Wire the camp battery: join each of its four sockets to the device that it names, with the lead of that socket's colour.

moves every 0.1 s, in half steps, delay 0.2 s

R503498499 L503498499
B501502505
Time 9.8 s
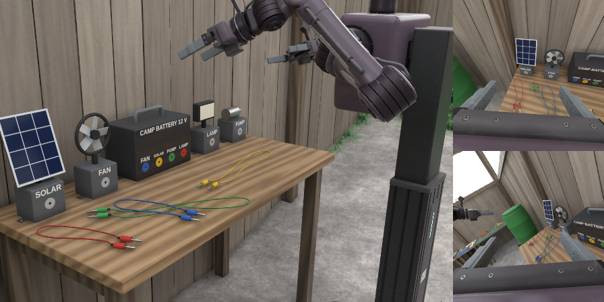C518 R545546664417507444451541577110e665581704 L480534547418550528539514591110e583544491

B505506517
B509513534
B513519549
B516523559
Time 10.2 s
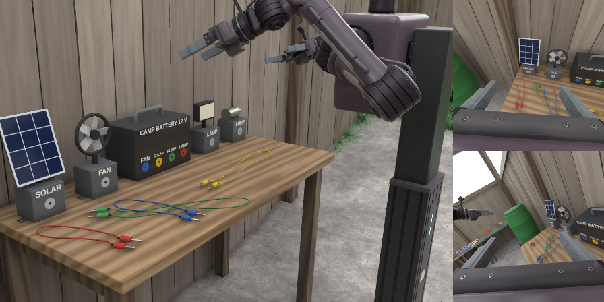C518 R539545660420507440447541575110e656581705 L481533539416550524535514593110e585544488

B518525565
R501500498 L501500498 B518526566
B517525563
B514522556
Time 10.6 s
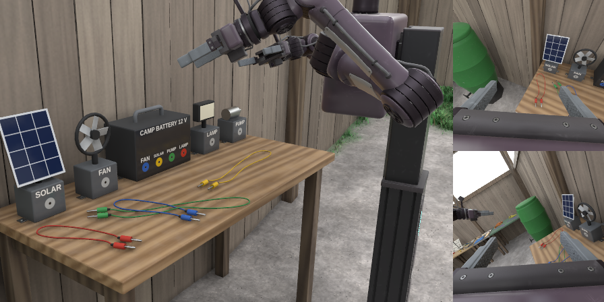C518 R515546637433507426434541563110e623581705 L481534508414550507516514598110e594544479

B511517544
B507510529
B503504512
hold
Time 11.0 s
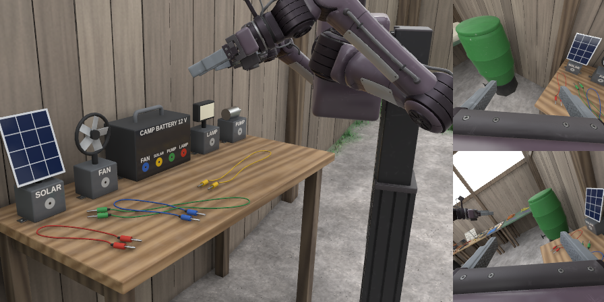C518 R502546618445507417426541553110e599581701 L486534485414550495502513599110e603544474

hold
hold
hold
hold
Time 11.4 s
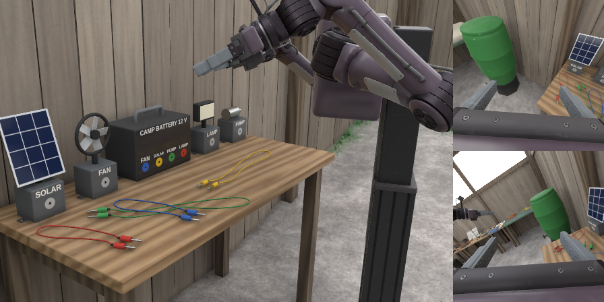C518 R503546619445507417426541553110e599581701 L487533486413550495502514599110e603544474

hold
hold
hold
hold
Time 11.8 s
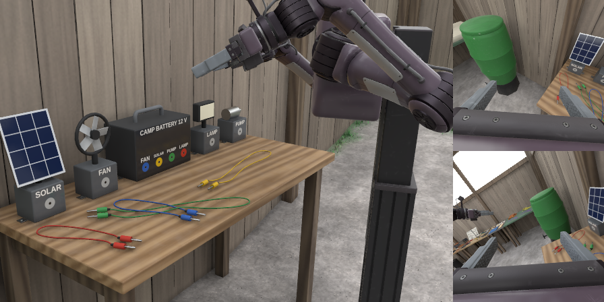C518 R502546619445507417426541553110e599581701 L486534485414550495502513599110e603544473

R498524508505500498460
R495552515512498499460
R493570519516498499460
R493582523520498496460
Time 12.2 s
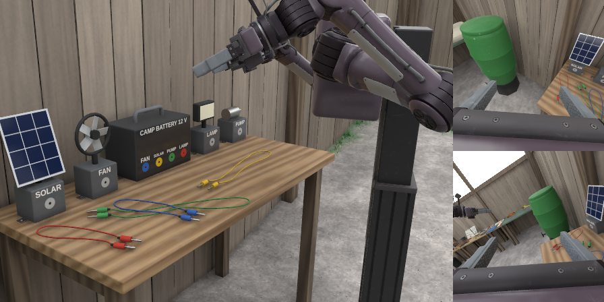C518 R501551620445511417426539554105e600580702 L487534485414550495502513599110e603544473

R490590529522498495460
R489596530525498495460
R489598530527498495460
R489600530527500495500e497494505
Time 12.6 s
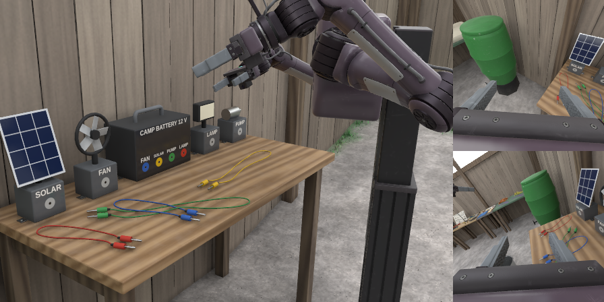C518 R499571626447526419426532559057e603577705 L487534486414550495502514599110e603544473

R489600530525500495500e493500501
R489598530526500493500e488498501
R488598532529502492500e484500501
R488598532528502494500
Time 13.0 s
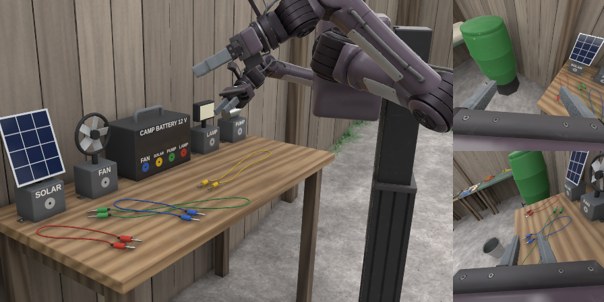C518 R496594633449544426427523564030e601576706 L487534485414550495502514599110e603544474

R489598530526502493500
R488598530527504491500
R488598530529504490500
R488596528529504490500
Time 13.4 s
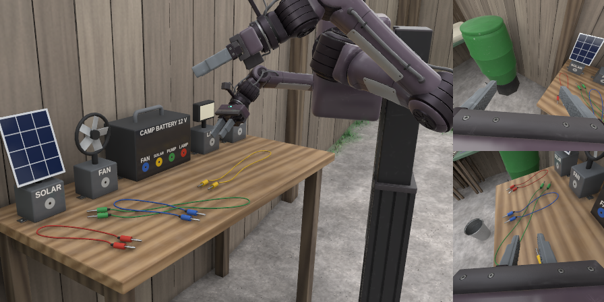C518 R493616640451561438429514569030e597577705 L487534486414550495502514599110e603544473

R489590526527506491500
R489582521525506490500
R491568513522504491500
R492554507519504494500e478520478
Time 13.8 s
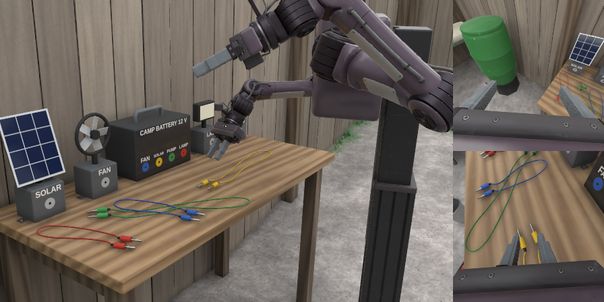C518 R490637645455577454432505574030e592581702 L487534486414550495502514599110e603544473

R496530504513504497500
hold
hold
hold
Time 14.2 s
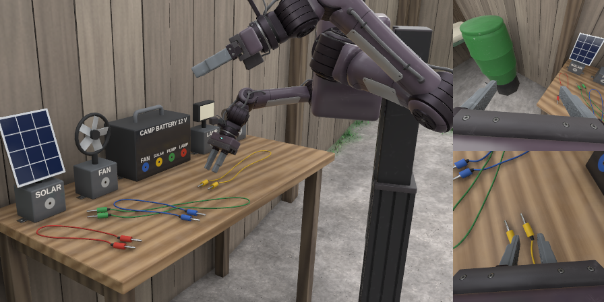C518 R488644646457582462434500575030e589583699 L486534485414550495502514599110e603544474

hold
hold
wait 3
R491510491
R480524481
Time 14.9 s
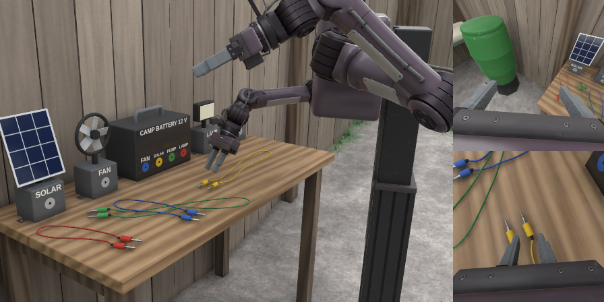C518 R489644646457582462434500575030e589583699 L487534485414550495502514599110e603544474

R478534480
R485536486499500502500
R494530495
R501522498
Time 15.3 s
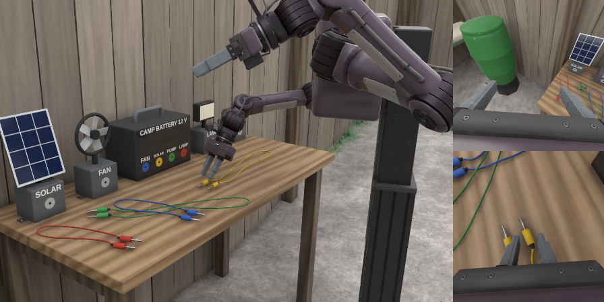C518 R484651642457582462434500575030e585586695 L486534485414550495502514599110e603544474

R502512501
hold
hold
R502498501500500500470
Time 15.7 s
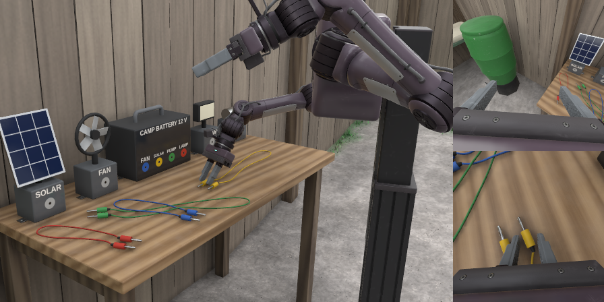C518 R484655642456582462434500575030e585587694 L487534485414550495502514599110e603544474

hold
hold
hold
hold
hold
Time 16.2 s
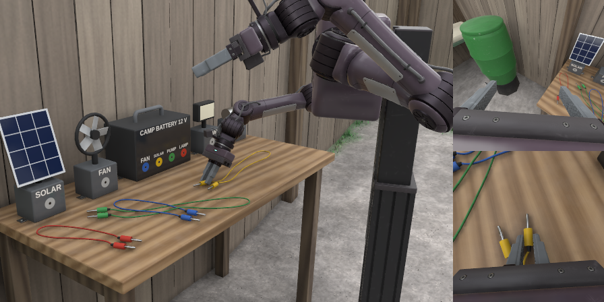C518 R484654642456582462434500575015e585587694 L487534485414550495502514599110e603544474

R502496501
R502482501
R502464501
R502450501500506500500
R501442503501514498500
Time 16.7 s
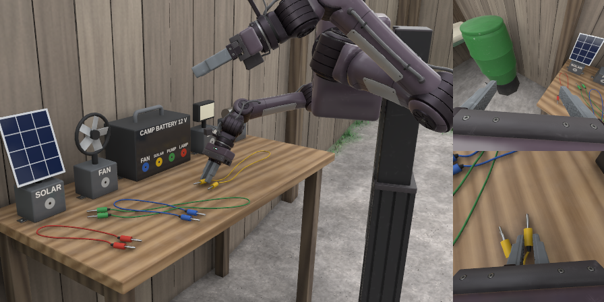C518 R484651642456582462434500575015e584586695 L486534485414550495502514599110e603544474

R501440503501522498500
R500444504501526498500e501502498
R500454504502526496500
R498464504501522498500
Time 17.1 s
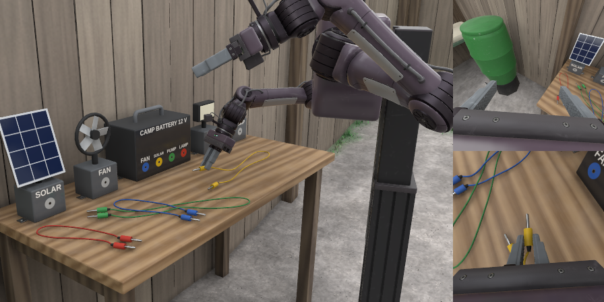C518 R484638643452582470446500584015e585585697 L487534485414550495502514599110e603544474

R499480502500514500500
R502494501
hold
hold
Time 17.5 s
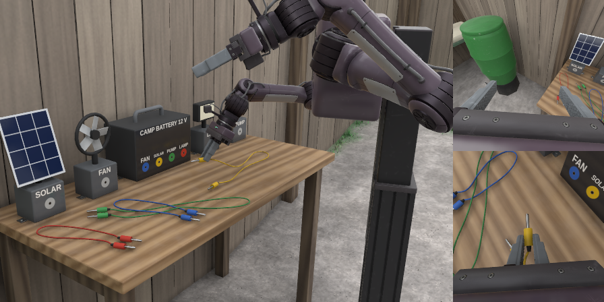C518 R483633643450583475456500590015e584586696 L486534485414550495502513599110e603544474

B502500504
B507502516
B513504533
R498500499501500498500 B519506549
B524508559
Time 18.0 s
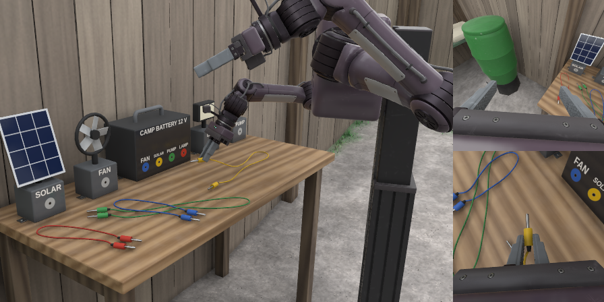C518 R480633640451583474453500588015e576586695 L489533482414550492499514599110e605544474

B526509564
B526508565
B524507561
B520506551
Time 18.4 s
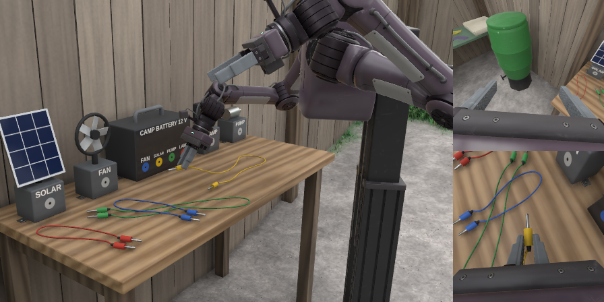C518 R460634616457583465437500578015e544586688 L497534463417550476481514597110e615544476

B515505537
B508503521
hold
hold
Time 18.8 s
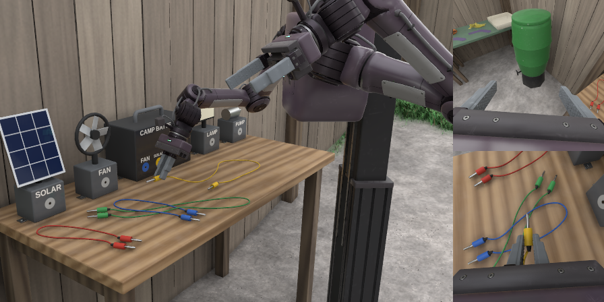C518 R450633597462584460428500569015e527586681 L507534450421550465468513594110e621544479

hold
hold
hold
hold
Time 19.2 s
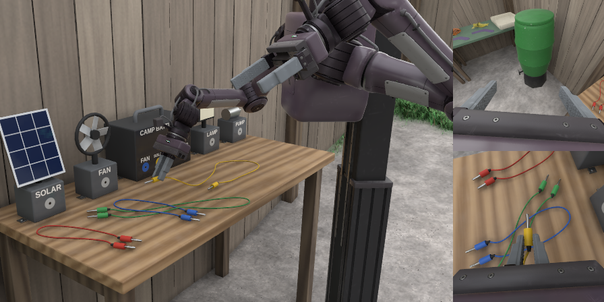C518 R450633596462583459427500568015e525586681 L509533449421550464467514593110e622544479

hold
hold
hold
hold
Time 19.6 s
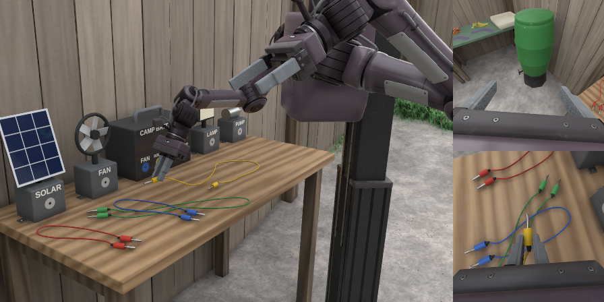C518 R449633595462583460427500568015e525586680 L508534449421550465467513593110e621544479

hold
R502500510500514500500
R504500520500526500500
R509500531500532500500
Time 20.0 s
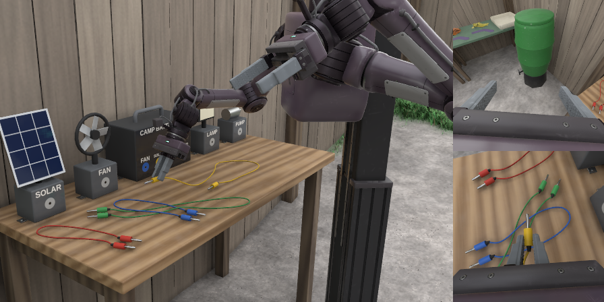C518 R449633595462583460428500569015e526586681 L509534449421550464467514593110e621544479

R510500538499536502500
R511504546499538502500
R513504551500538500500
R514504554500538500500
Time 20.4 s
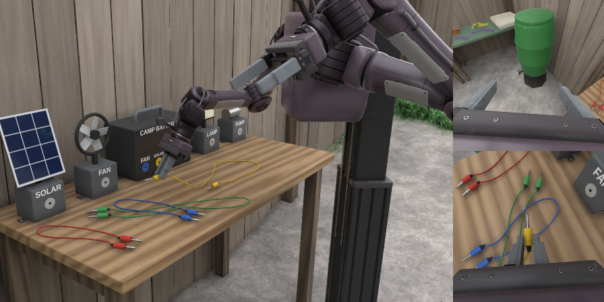C518 R451634602453583471448500585015e532586685 L509534449421550465467513593110e621544479

R513506555500538500500
R512506557502538501500
R514506558502538501500e530496512
R513506560500538500500
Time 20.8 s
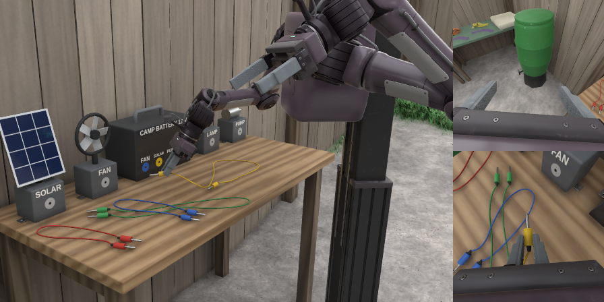C518 R454635614447583486475500597015e539584689 L509534449421550465467513593110e621544479

R513506560500538500500
R512506562500538500500
R511510563500538500500
R508510564500538500500
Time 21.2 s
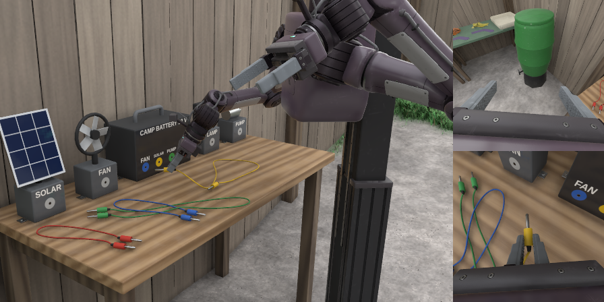C518 R456637627445583502504500600015e545582692 L509534449421550464467514593110e621544479

R507510566502538501500
R506510570502538501500
R501514570500538500500
R496516567500536500500
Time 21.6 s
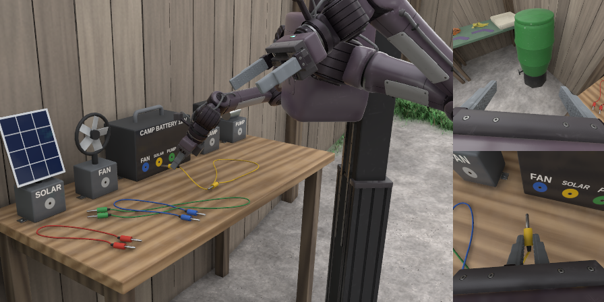C518 R458639642448583519533500594015e549581693 L509534449421550464467514593110e621544479

R488518564500530500500
R480518553500520500500
R476516539500510500500
R485508521
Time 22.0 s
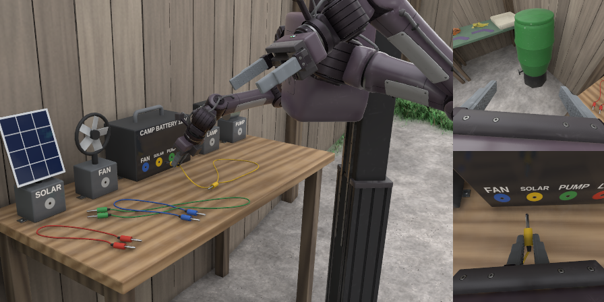C518 R456643656454583531556500583015e551583692 L509534449421550465467514593110e621544479

hold
hold
hold
hold
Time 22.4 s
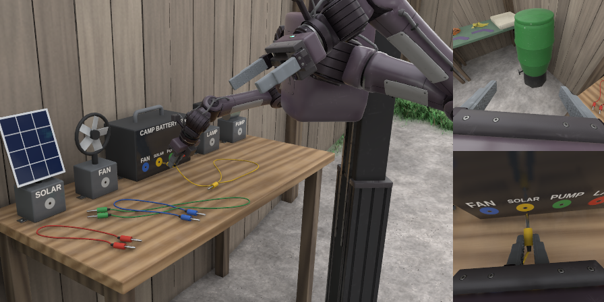C518 R453645660455583532558500582015e550583692 L508534449421550464467514593110e621544479

hold
R494500504500498500500
R488500505
R487500507500498500500
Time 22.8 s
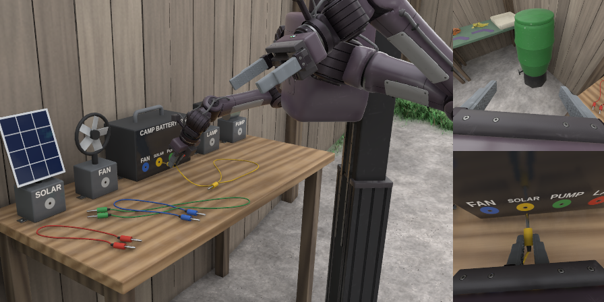C518 R453645660455583532558500582015e550583692 L509534449421550464467514593110e621544479

R487498509
R485498513e501510489
R481498515e497512487
R479498516e488506492
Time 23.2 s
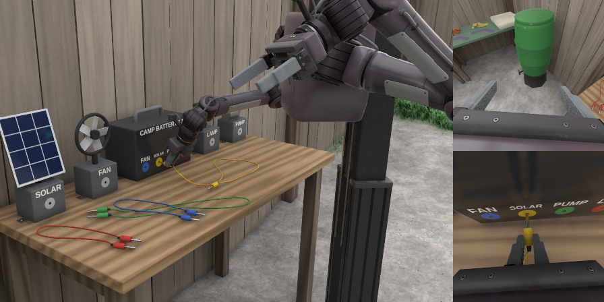C518 R449645662455583531557500582015e549584690 L509534449421550464467514593110e621544479

R479496516500500500500e487504494
R476496517e486500497
R475494519e487496500
R472494520
